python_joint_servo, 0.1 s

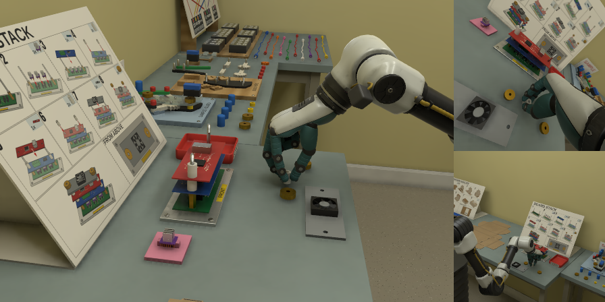R joints 13 22 109 14 -80 15, 502 -344 24, 2 -1 -100, 99 -14 2, 3, tips 16 36 125, 24 52 126, 6 57 126, -10 42 56, -22 42 51. Torso joints 290. Base. Camera 613 376 372, -1 -92 -40, -100 -1 3
arm.servo_j([0.230, 0.385, 1.908, 0.246, -1.391, 0.256])
arm.gripper.move(0.003)
arm.move_thumb(0.016, 0.036, 0.125)
arm.move_index(0.024, 0.052, 0.126)
arm.move_middle(0.006, 0.057, 0.126)
arm.move_ring(-0.010, 0.042, 0.056)
arm.move_little(-0.022, 0.042, 0.051)
torso.move(0.290)
base.move(0.000, 0.000, 0.000)

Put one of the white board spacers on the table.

arm.servo_j([0.225, 0.384, 1.899, 0.244, -1.377, 0.253])
arm.gripper.move(0.000)
arm.move_thumb(0.016, 0.050, 0.120)
arm.move_index(0.022, 0.046, 0.123)
arm.move_middle(0.006, 0.048, 0.122)
arm.move_ring(-0.011, 0.042, 0.056)
